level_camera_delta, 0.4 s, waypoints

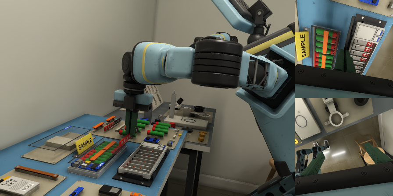R 476 136 1644, 0 100 0, 40 0 92, 110. L -28 261 828, 0 100 0, 96 0 -27, 4. Base. Camera 341, 2 18 98, 100 -9 0

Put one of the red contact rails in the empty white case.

R500500500 L510513444499500500497 B500500500
